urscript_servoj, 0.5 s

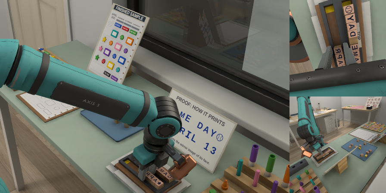R joints 44 -13 132 12 68 57, 374 -240 785, 6 21 -97, 96 -29 0, 29. Camera -314 -647 1536, 72 44 -53, 53 -85 2
servoj([0.7656, -0.2237, 2.3001, 0.2152, 1.1793, 1.0021])
rq_move(188)

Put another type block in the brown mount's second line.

servoj([0.7617, -0.2397, 2.2741, 0.2067, 1.2181, 1.0084])
rq_move(191)
